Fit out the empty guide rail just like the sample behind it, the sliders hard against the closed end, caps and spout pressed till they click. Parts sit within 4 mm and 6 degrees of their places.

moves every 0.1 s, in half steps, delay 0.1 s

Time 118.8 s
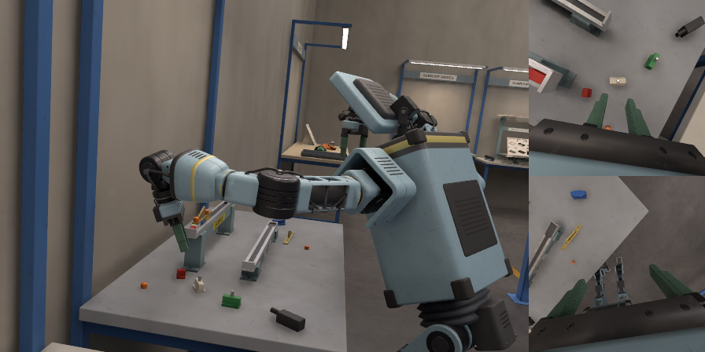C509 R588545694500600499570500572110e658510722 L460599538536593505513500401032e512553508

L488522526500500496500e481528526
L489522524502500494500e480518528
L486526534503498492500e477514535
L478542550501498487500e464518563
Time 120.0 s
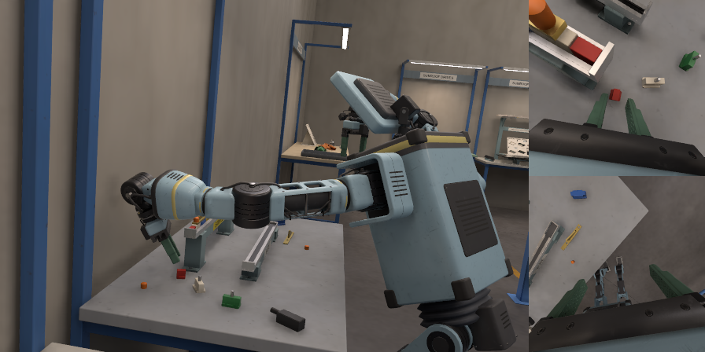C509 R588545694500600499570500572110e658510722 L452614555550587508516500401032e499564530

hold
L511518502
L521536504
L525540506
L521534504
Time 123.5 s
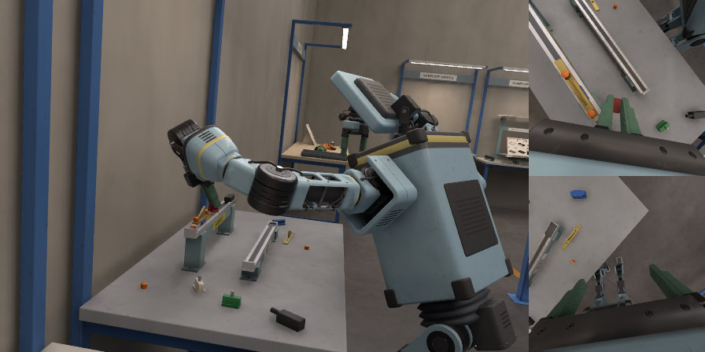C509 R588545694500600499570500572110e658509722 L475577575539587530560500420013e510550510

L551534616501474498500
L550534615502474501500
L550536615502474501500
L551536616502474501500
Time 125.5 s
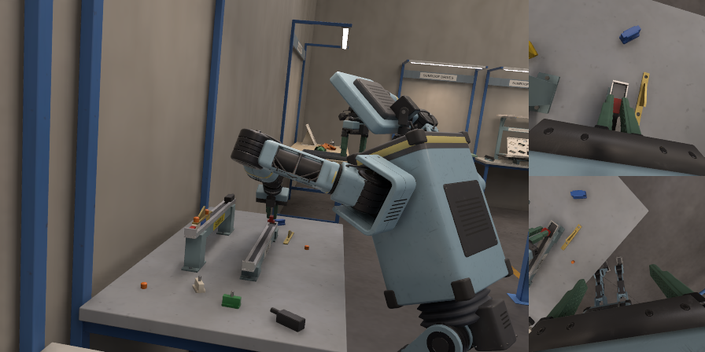C509 R588545694500600499570500572110e658509722 L518607672508587549599500484013e495535574

L504506500
L507514500
L504518500500498500500
L500518500
L500516500
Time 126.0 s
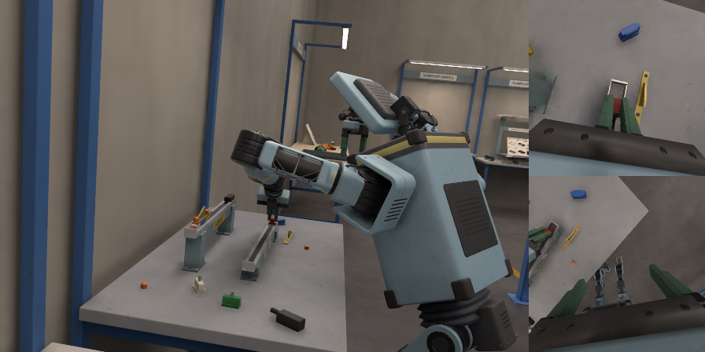C509 R588545694500600499570500572110e658509722 L519610672508587549599500485013e495536575

L499512497
L498506489
L495502478
L494500465
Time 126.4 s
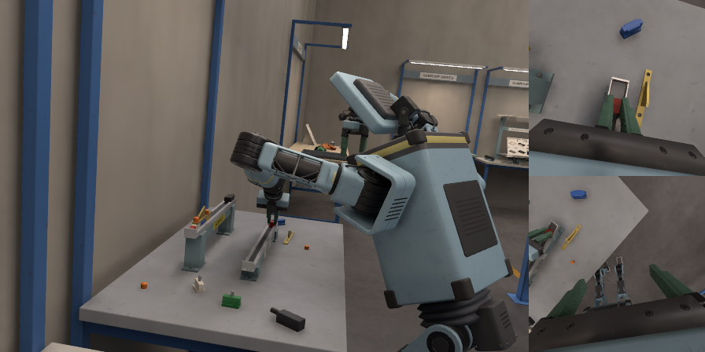C509 R588545694500600499570500572110e658509722 L519612671508587549599500485013e495537574

L493500455e496494457
L491500454
L494500461
L496502476
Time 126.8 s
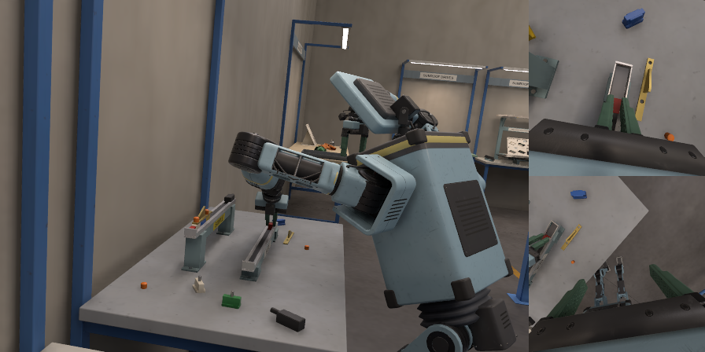C509 R588545694500600499570500572110e658509722 L517612663507587549599500485013e494537566

hold
L500500500
hold
L500500500500500500517
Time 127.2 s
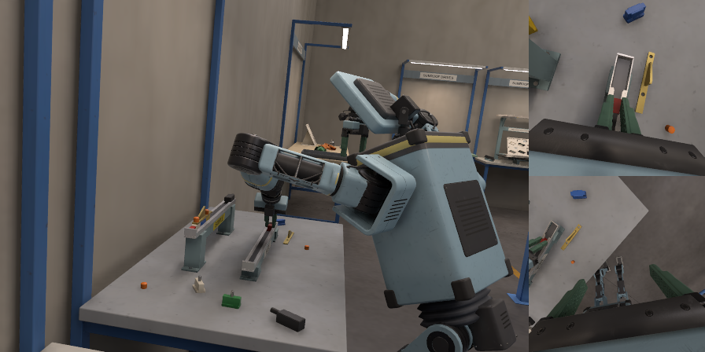C509 R588545694500600499570500572110e658509722 L517612660508587549599500485013e494537563

hold
hold
hold
hold
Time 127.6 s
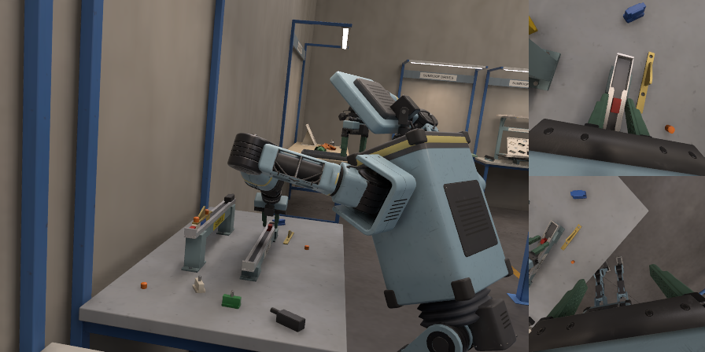C509 R588545694500600499570500572110e658509722 L517612660508587549599500485030e494537563

hold
L500484500
L502468497
L516458482
L531458470
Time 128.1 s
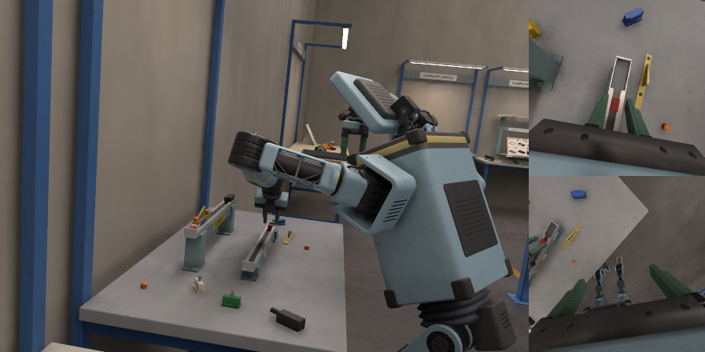C509 R588545694500600499570500572110e658509722 L517608659507587549599500485030e494536562

L533470467
L527484472e504486479
L516496486
hold
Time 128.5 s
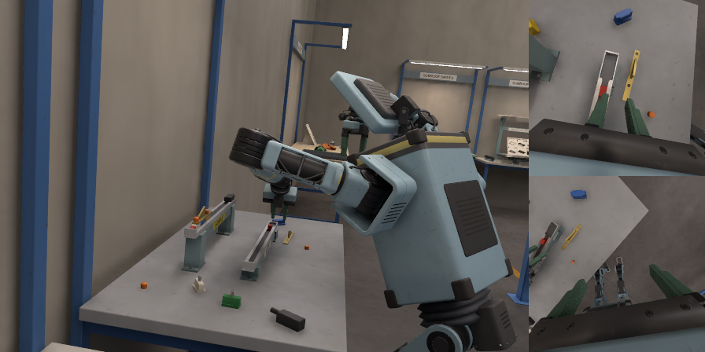C509 R588545694500600499570500572110e658509722 L524602653507587549599500485030e495533556

L500502500
hold
hold
B502498507
B505495519
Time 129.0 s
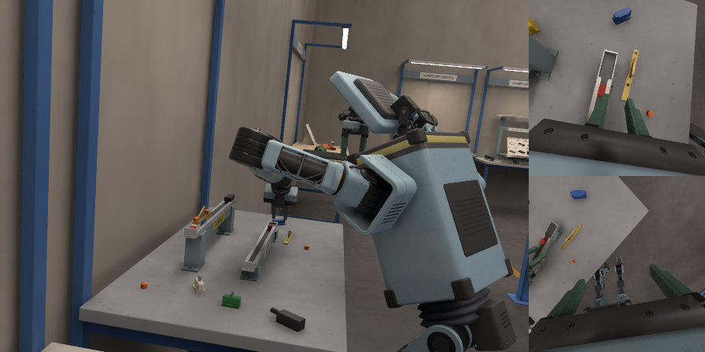C509 R588545694500600499570500572110e658509722 L524602653508587549599500485030e495533556

B509491532
B512488544
B515485555
B517483563
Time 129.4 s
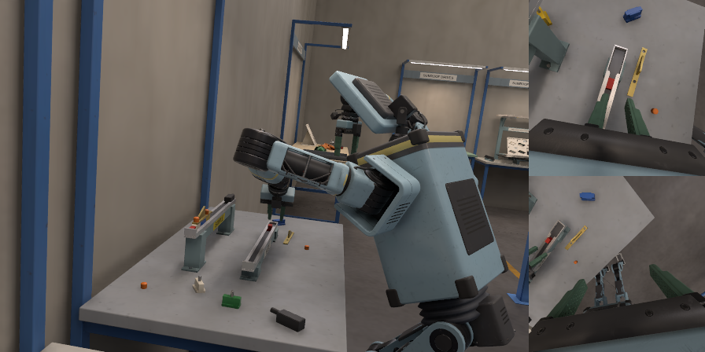C509 R580545695500600499563500577110e647509729 L519602648503587550600500494030e499533549

B519481570
B521480574
B521480576
B521480575
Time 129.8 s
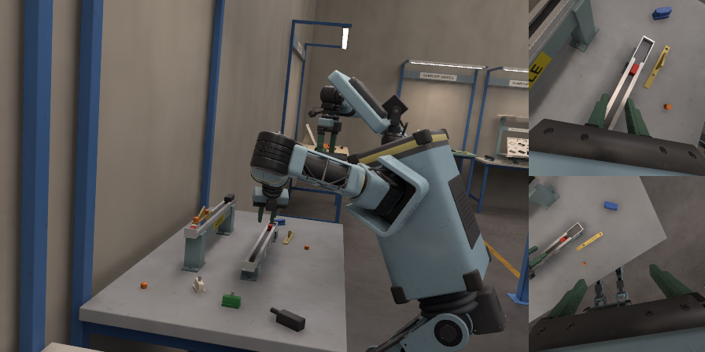C509 R560545694501600500546500589110e618509741 L510602635493587549599500514030e511533534

B520481572
B518482567
L500500500 B516485558
B513487548
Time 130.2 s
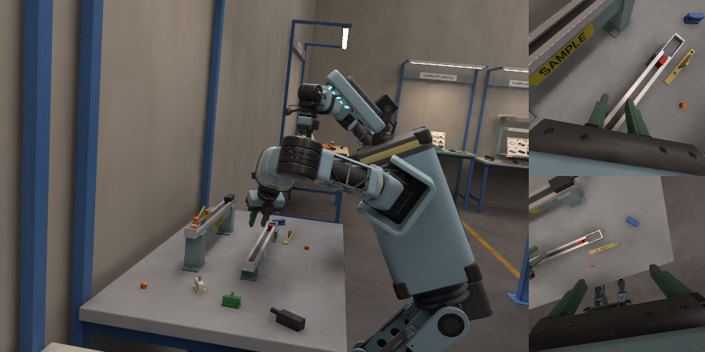C509 R539545688501600500526500597110e587509746 L504602620482587547593500535030e526533521

B510490537
B506493525
B503497511
hold
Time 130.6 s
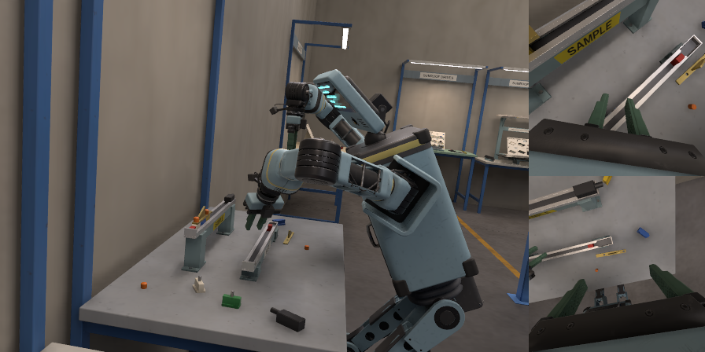C509 R529545683501600500514500599110e569509747 L502602612477587544589500546030e535533516

hold
hold
hold
L490502475495502497518
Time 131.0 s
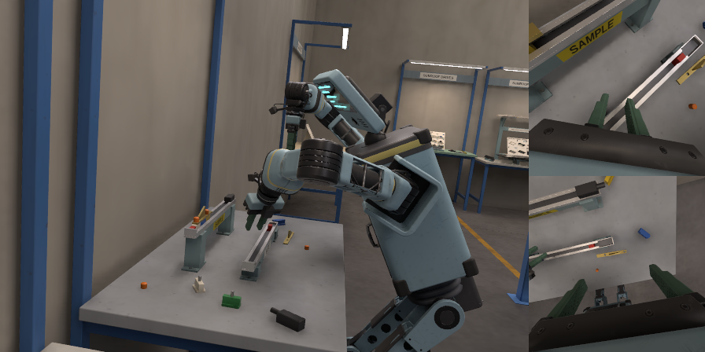C509 R529545683501600500514500599110e569509746 L502602611477587544589500546030e536533516

L476506444489502495500
L462510411484504492500
L452512390480504490500e529512466
L446512380477504488500e526508471
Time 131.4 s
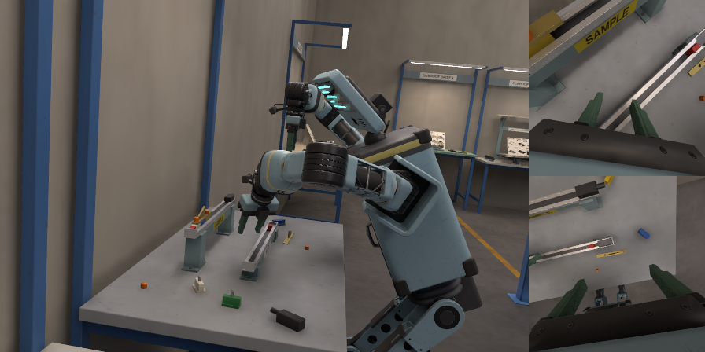C509 R529545683501600500514500599110e569509747 L497603600481590538589500545048e539534511

L447512378476506489500e520504480
L446512377476506489500e512516484
L445512374475506491500e505526489
L445512374475506491500e496516500
